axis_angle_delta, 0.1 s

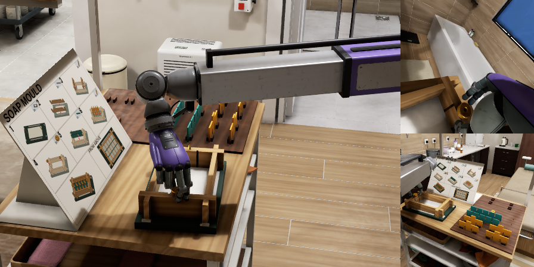R 780 125 82, 0 0 -100, -30 95 0, 39, tips 15 21 122, 24 75 123, 6 74 123, -9 31 78, -18 32 70. Base. Camera 880 1364 851, -11 -89 -45, -99 11 1

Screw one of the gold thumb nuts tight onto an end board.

position: 0.1 0.0 0.0; gripper: 2.0; thumb: 0.0 1.1 0.0; index: 0.0 -1.0 0.0; middle: 0.0 -1.1 0.0; ring: 0.0 0.0 0.0; little: 0.0 0.0 0.0
